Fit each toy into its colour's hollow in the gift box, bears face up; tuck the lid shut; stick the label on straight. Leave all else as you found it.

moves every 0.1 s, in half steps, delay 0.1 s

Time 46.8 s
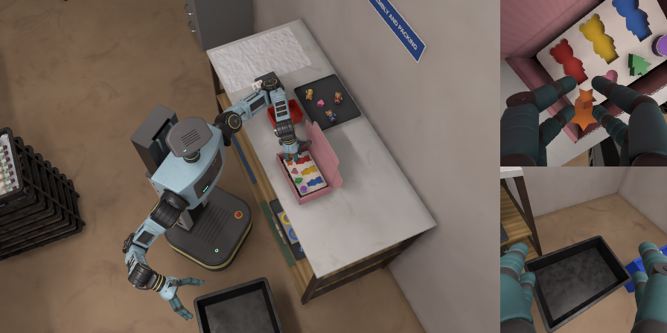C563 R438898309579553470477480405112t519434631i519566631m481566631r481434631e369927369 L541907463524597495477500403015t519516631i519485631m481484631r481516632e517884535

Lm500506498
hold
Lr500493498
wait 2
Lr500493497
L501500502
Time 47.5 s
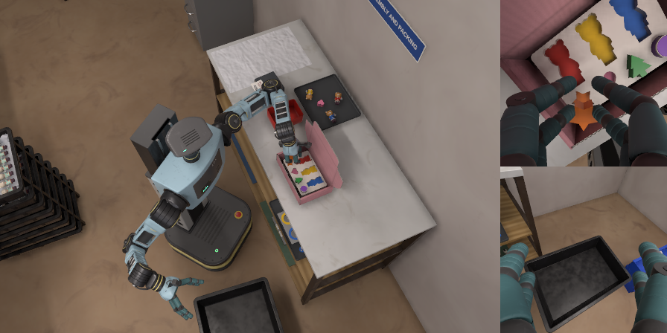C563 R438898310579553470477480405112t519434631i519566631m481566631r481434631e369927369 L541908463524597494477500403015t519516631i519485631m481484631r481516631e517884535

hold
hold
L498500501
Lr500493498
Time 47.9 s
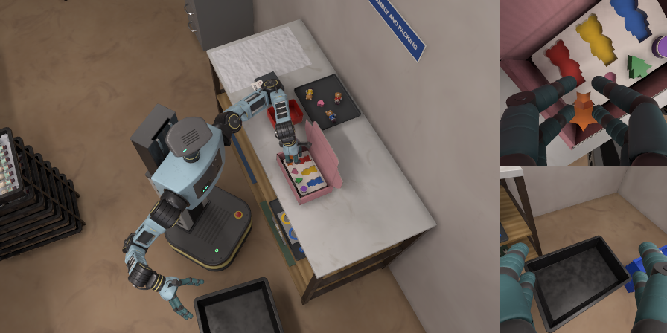C563 R438898310579553470477480405112t519434631i519566631m481566631r481434631e369927369 L542908463524597494477500403015t519516631i519485631m481484631r481516631e517884535

hold
L498500501
L498510501m500507497
L499520503499500503500r500492498
L499532503500498504500
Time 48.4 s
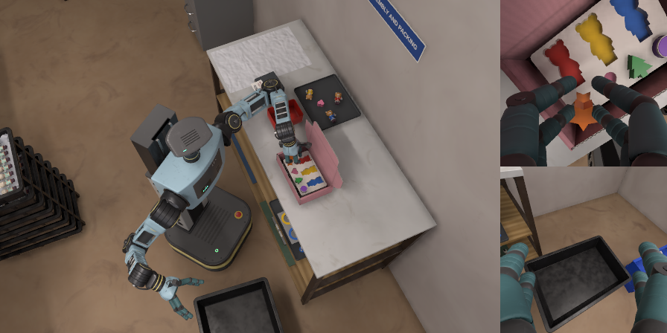C563 R438898309579553470477480405112t519434631i519566631m481566631r481434631e369927369 L542909463524597494477500403015t519516631i519485631m481484631r481516631e517883536

L499538503
L498536501
L498528501501500502500r500492497
L498518501
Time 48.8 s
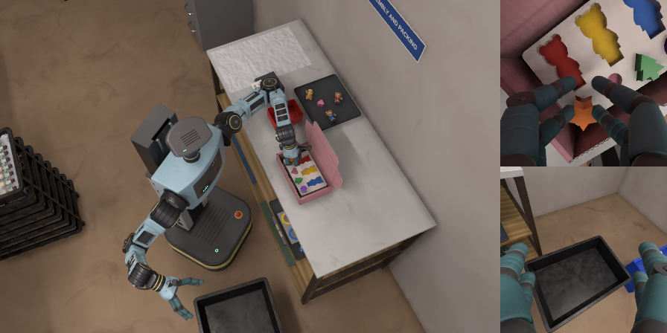C563 R438898310579553470477480405112t519434631i519566631m481566631r481434631e369927369 L541915463522597495478500402015t519516631i519485631m481484631r481516631e515883538

hold
Lm500508498
hold
hold
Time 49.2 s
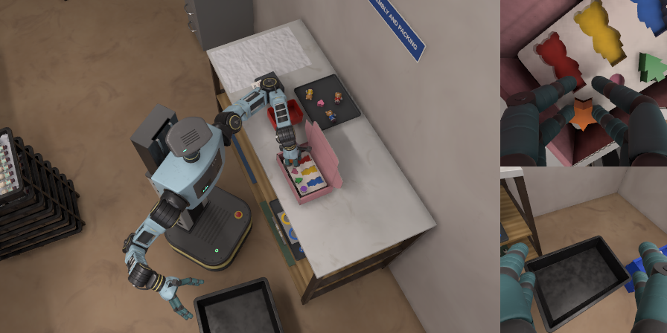C563 R438898310579553470477480405112t519434631i519566631m481566631r481434631e369927369 L541917463522597495478500403015t519516631i519485631m481484631r481515631e515883538

hold
L500500500
L500500500501502502500m500509497
L500504500
L500508500
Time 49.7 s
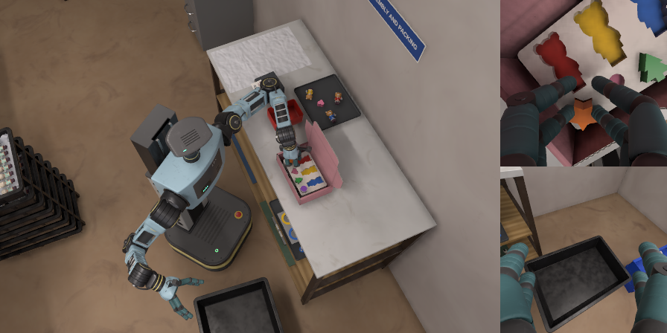C563 R438898310579553470477480405112t519434631i519566631m481566631r481434631e369927369 L542917463521598495477500403015t519516631i519485631m481484631r481515631e515884537

L498512501
L498512501
L498508501
Lm500510497
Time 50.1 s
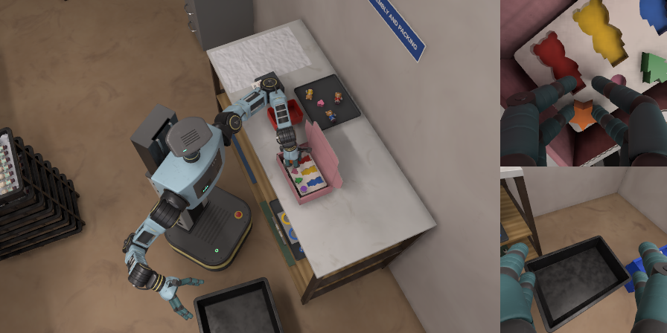C563 R438898310579553470477480405112t519434631i519566631m481566631r481434631e369927369 L542919463521598495477500403015t519516631i519485631m481484631r481515631e515884538

hold
hold
Lt500506500i500494500m500503497r500499498
Lm500502497r500500498
Lm500501498r500501498
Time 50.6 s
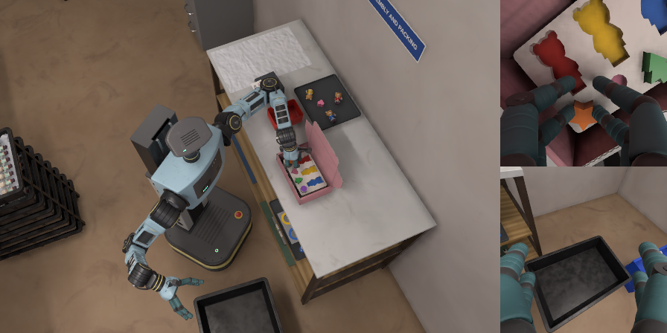C563 R438898310579553470477480405112t519434631i519566631m481566631r481434631e369927369 L542919463521598495477500403023t519520632i519481631m481484630r481517630e515884538

Lm500500499r500501499
Lr500502500
Lm500499500
Lm500498500r500502500
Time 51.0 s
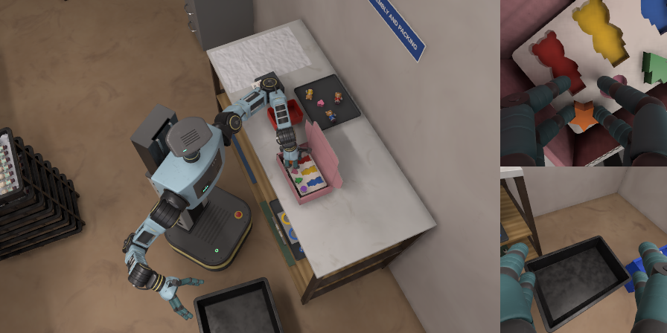C563 R438898310579553470477480405112t519434631i519566631m481566631r481434631e369927369 L542919463521598495477500403027t519522632i519479631m481483629r481518630e515884538

Lm500497501
Lm500496501r500502501
hold
Lm500497501
Lm500497501r500501501
L500498500t500504499i500496500m500493501r500506501
L498484501m500493501r500507501
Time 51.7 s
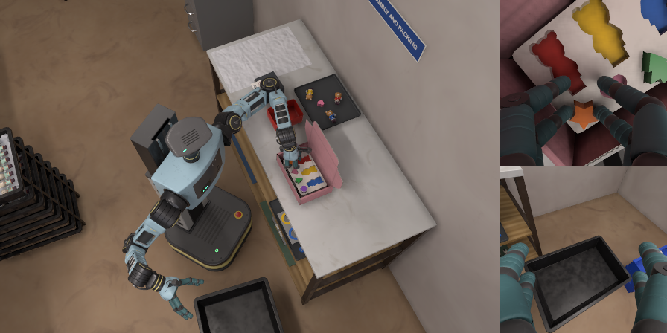C563 R438898310579553470477480405112t519434631i519566631m481566631r481434631e369927369 L542919463521598495477500403027t519522631i519479631m481479630r481520630e515884538

L499466503t500503500m500493501r500507501
L495436515m500498500r500503500
L491414529500504500500m500501500r500500499
L484404555501510502500r500499500
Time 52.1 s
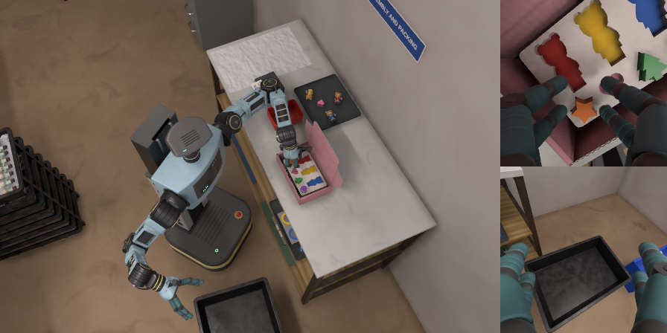C563 R438898309579553470477480405112t519434631i519566631m481566631r481434631e369927369 L541912464521598495477500403034t519525631i519475631m481473631r481527631e515882538

L478406579502516506500
L471416600505524507500e360346577
L466424611505528507500e331356567
L469434618503530508500e332402547
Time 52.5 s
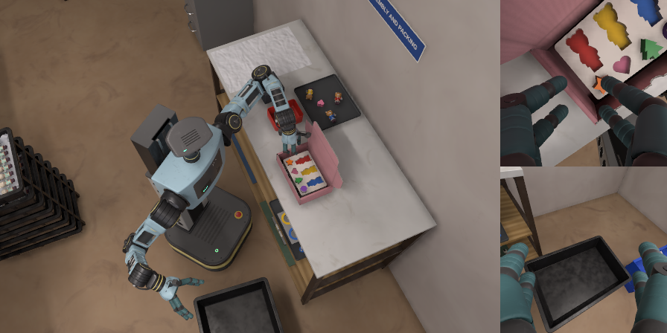C563 R438898310579553470477480405112t519434631i519566631m481566631r481434631e369927369 L538898476518598495467501406034t519525631i519475631m481475631r481526631e497861549

L479444623503532508500
L502460627505536509500
L528474626507538508500
L558496617510540509500
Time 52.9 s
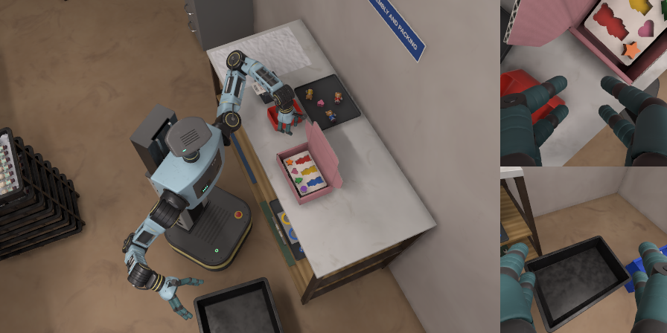C563 R438898310579553470477480405112t519434631i519566631m481566631r481434631e369927369 L536889496513599493450501414034t519525631i519475631m481475631r481526631e477855553

L581514602509542507500
L600534585511542507500
L609544570511542507500
L616552559512540504500
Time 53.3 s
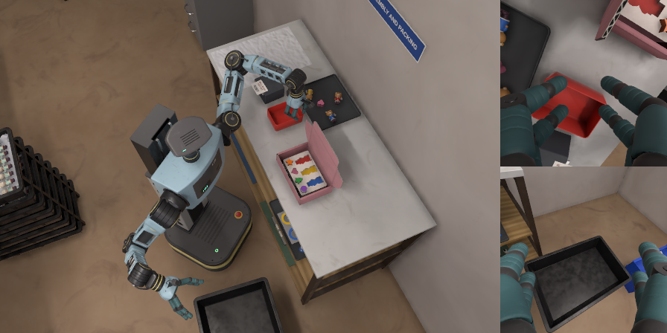C563 R438898310579553470477480405112t519434631i519566631m481566631r481434631e369927369 L549891513507600495431501428034t519525631i519475631m481475631r481526631e484857553

L617556551512538504500
L618558548511536502500
L617558546511536500500
L615562545511532500500
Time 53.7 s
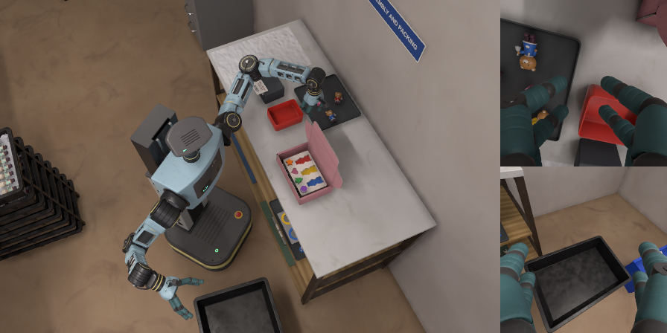C563 R438898310579553470477480405112t519434631i519566631m481566631r481434631e369927369 L568899521503600499417502445034t519525631i519475631m481475631r481526631e500865549

L610566543508528499500
L592572534508522499500
L571574525506516500500
L544568516
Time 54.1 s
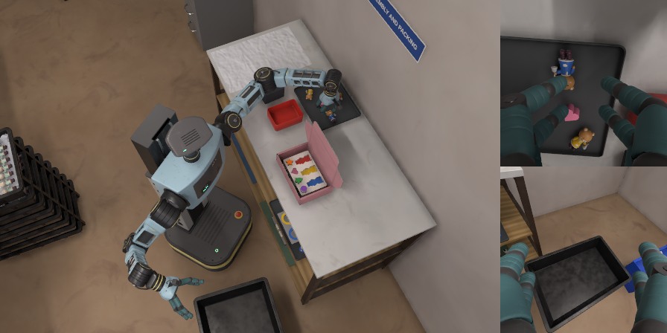C563 R438898310579553470477480405112t519434631i519566631m481566631r481434631e369927369 L586910528503600502409503459034t519525631i519475631m481475631r481526631e513877540

L523556511
L508536505
hold
hold
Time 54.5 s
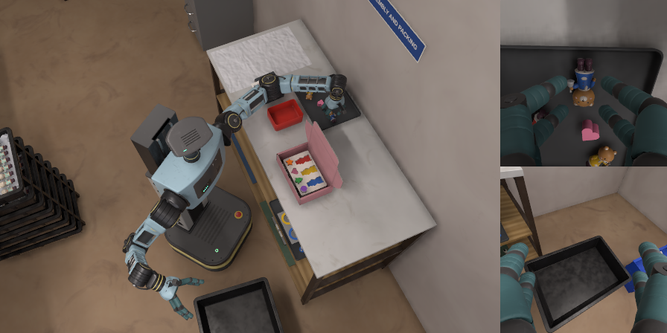C563 R438898310579553470477480405112t519434631i519566631m481566631r481434631e369927369 L590919529503600503408504461034t519525631i519475631m481475631r481526631e514879539

hold
L498500501
hold
L498506501502502499500t500504500i500496500m500496500r500504500
L496520501
